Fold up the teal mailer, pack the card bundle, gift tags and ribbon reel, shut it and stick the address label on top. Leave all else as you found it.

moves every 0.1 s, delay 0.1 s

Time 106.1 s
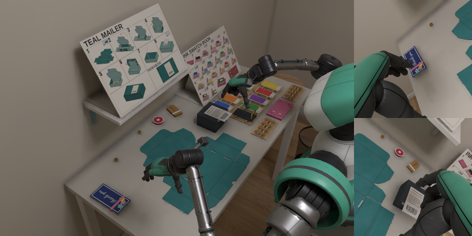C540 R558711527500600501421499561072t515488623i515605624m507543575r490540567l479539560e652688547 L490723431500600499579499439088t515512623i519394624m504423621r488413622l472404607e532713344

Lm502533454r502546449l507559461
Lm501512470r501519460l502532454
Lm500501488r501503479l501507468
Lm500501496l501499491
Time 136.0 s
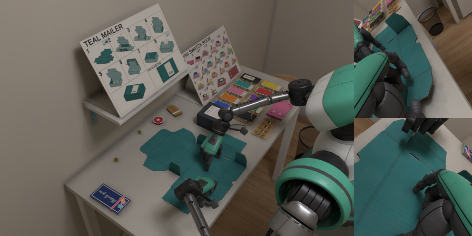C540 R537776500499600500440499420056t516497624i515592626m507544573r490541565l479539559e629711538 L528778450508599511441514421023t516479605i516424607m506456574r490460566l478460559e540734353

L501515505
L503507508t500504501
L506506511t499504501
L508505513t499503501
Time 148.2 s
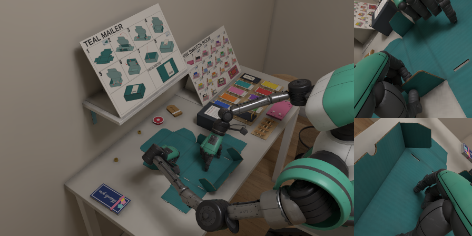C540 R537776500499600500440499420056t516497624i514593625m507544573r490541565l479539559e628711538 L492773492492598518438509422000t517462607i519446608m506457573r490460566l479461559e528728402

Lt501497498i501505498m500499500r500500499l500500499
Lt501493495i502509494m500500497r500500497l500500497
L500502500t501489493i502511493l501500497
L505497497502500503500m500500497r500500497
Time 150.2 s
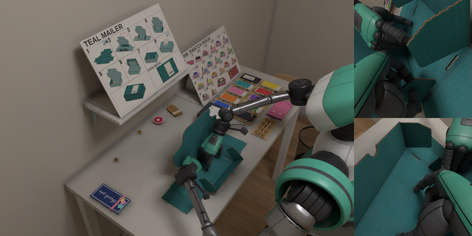C540 R537773500501600500439500421054t515500624i515594626m507544573r490541565l479539559e629710539 L509773480465586538436508424000t518463605i520448606m506454562r490458556l478458551e538740369

Rt500499500i500501500m500500502r500499501l500500501
Rt500499500
Rr500500501
hold
hold
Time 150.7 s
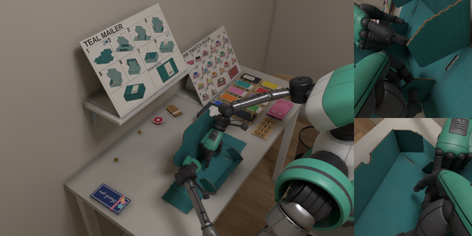C540 R537770500500600500438500421055t515499624i515594626m507544575r490540566l479539560e629709539 L509773480465586538436508424000t518463605i520448606m506454562r490458556l478458551e538740369

hold
R498501502
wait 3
R503480503t500505500i500495499e506488506
R508461506498501500500t501509494i500489490e513481510
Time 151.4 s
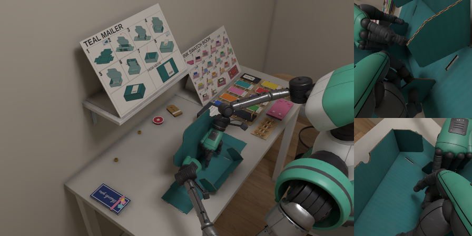C540 R537770501501600500439500421055t515499624i515594626m507544575r490540566l479539560e630707540 L509773480465586538436508424000t518463605i520448606m506454562r490458556l478458551e538740369

R512459509493505501500t500512488i500489488
R514472509488509500500t501513496i500492501m500500499r500500499l500500499
R513483508486512500500t500499500i500502501r499500500l500500499
R511489507486513500500t500500496i500500496l501500500
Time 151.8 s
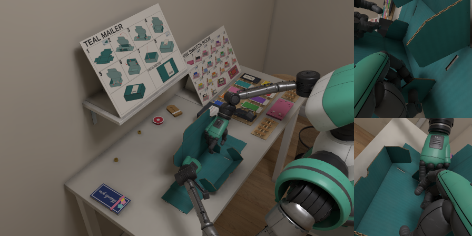C540 R542754503499599489432491427035t515513617i515583620m507544574r490540566l479539559e640704544 L509773480465586538436508424000t518463605i520448606m506454562r490458556l478458551e538740369

R511494507485513500500t500506496i501492495m500500499r500500499l500500499
R511495507485513500500t501519494i502481496m500500497r500500497l500500498
R511497507486513500500t500499498i500501499m500500501r501500500l500500501
R511498506486512500500t500502500i500498498m500500499r500500499l501500500
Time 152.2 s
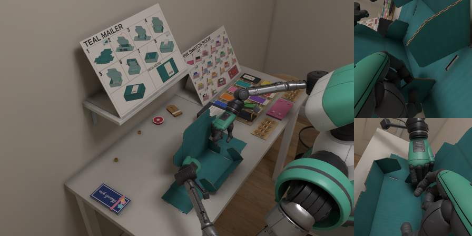C540 R547751505494595470420477445021t516522614i516571616m507544572r490540564l479539558e652705545 L509773480465586538436508424000t518463605i520448606m506454562r490458556l478458551e538740369

R510498505485512500500t499488499i499512498m500500502r500500502l500500502
R510498506485513500500t500499500i500501500m499500500r499500500l500500499
R509499506486513500500t500494498i500506499m500500501r500500501l500500501
R509500505486512500500t500497499i500503499m500500501
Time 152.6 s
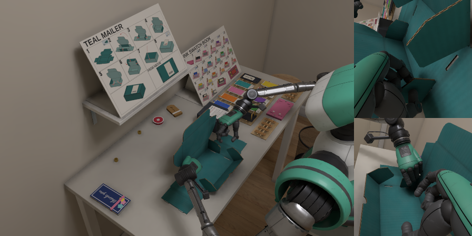C540 R552749506486587453412468466032t515515613i516579614m506544573r490540565l479539559e662706544 L509773480465586538436508424000t518463605i520448606m506454562r490458556l478458551e538740369

R508501504486512500500
R507501503486513500500
R505502503486513500500
R504503502485512501500
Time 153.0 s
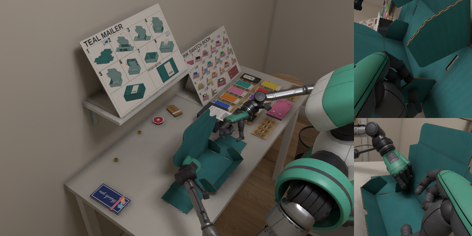C540 R555749507476576440408463490036t515512612i516582613m506544574r490540566l479539560e671707542 L509773480465586538436508424000t518463605i520448606m506454562r490458556l478458551e538740369

R503505502485512501500
R502505501486513500500
R501506501486513500500
R500507501486513500500e514516489
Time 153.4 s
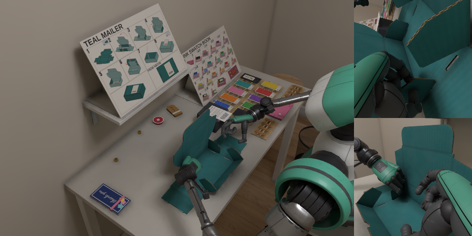C540 R556749507463563431409462514036t515512612i516582613m506544574r490540566l479539560e677709539 L509773480465586538436508424000t518463605i520448606m506454562r490458556l478458551e538740369

R500508500486513500500e513521487
R500508500486513500500e513522485
R499508499486513501500e512524483
R498508499486513501500e512526479
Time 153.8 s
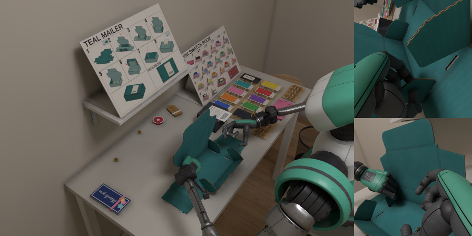C540 R557752506450548428414467538036t515512612i516582613m506544574r490540566l479539560e682718533 L509773480465586538436508424000t518463605i520448606m506454561r490458556l478458551e538740369

R499508499486512500500e512527476
R499508500487512500500
R499513500491508500500
R498518500
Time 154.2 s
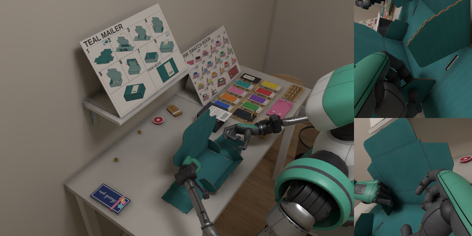C540 R556754506437534430422475558036t515512612i516582613m506544574r490540566l479539560e687728524 L509773480465586538436508424000t518463605i520448606m506454561r490458556l478458551e538739369

R497520502499500499500e497517488
R495519504499500498500
R491513506497500496500
R487506509496500494500e487496511
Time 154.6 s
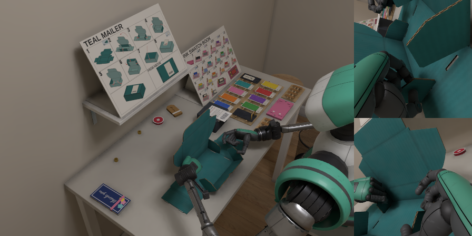C540 R555761506437533430423478559037t517511612i516582613m506544574r490540566l479539560e684733521 L509773480465586538436508424000t518463605i520448606m506454562r490458556l478458551e538740369

R486506511495500493500t498500500e485493515
R486506511494500493500t496501500e484491516
R486508512494500492500e483491516
R486509511495500492500t493502500e483491514
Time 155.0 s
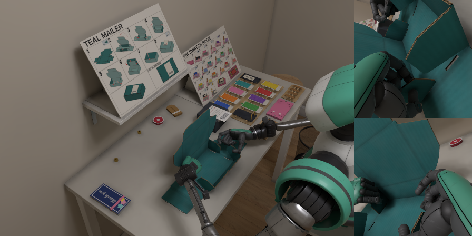C540 R550763510440533427421491560038t519510612i516582613m506544574r490540566l479539560e678729528 L509773480465586538436508424000t518463605i520448606m506454562r490458556l478458551e538740369

R486511510495500492500e482491513
R487512510495500492500t492502500e483492512
R492512506497500495500t491502500e489498505
R496513503t491502500i498504501
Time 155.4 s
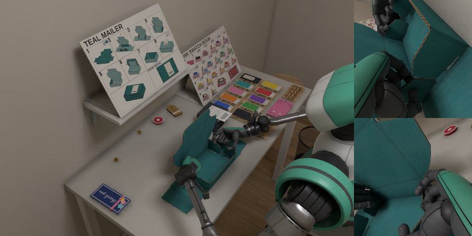C540 R546765513444534424421504561035t517511612i518577612m506544574r490540566l479539560e672725533 L509773480465586538436508424000t518463605i520448606m506454562r490458556l478458551e538740369

Ri497507501
Rt491502499i495509501
Rt491502499i495510501
Rt490502499i495512502
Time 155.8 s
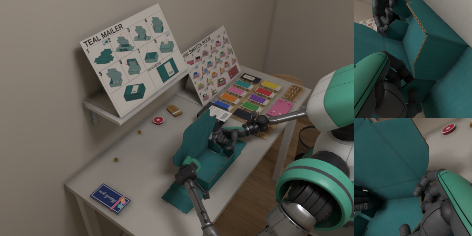C540 R545765514444534425421504561033t517512612i518576612m506544574r490540566l479539560e671725533 L509773480465586538436508424000t518463605i520448606m506454562r490458556l478458551e538739369

Ri494513502 Lt501491496i501507496
R498512500i494514501 L499508501t500497499i500503499m500500501
R497513500t490501499i493514501 L499506501t500501500i500499500m500500501
R496513499i493515500 L499504501t500502500m500500501
R496513498t490501499i492516500 L499502501t500502500i500498500m500500501
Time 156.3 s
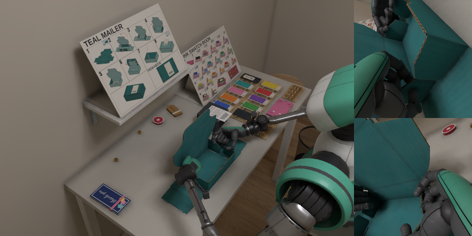C540 R545765513444534425421503561034t516512612i517577613m506544574r490540566l479539560e671725534 L510773480466586538435508424000t517464605i520447607m506454562r490458556l478458551e538739369

Rt490501499i492517500 L498500501t501503501i500497500m500500501
R497514499i492516500 L498495501t500506501i499492500m500500502r500501502l500501501
R498515499 L497478500499500499500t500510502i498486501m500504505r500501504l500502504
R499515497t492501500 L496462498498499497500t498514501i497483501m500502508l501503504
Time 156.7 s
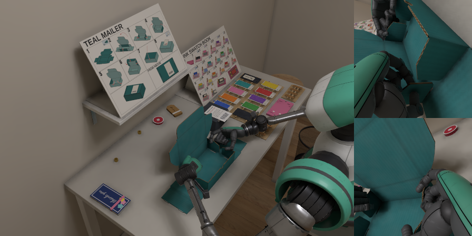C540 R544764513443535425421502561041t514511612i516592614m506544574r490540566l479539560e670725534 L509769480466586537435508424007t518470607i519440607m506455564r490459558l478459552e537738369

R500515497i492501500 L495466492495499493500t498513501i498484500m500502508r500501507l501502505
Ri492497500 L495482487493500488500t498509501i498490500m500500506r500501505l501500503
Ri493494500 L494495484491500485500t499504499m500499504r500501505l500500503
Rt493501499i493492499 L494500483491500484500l500500503
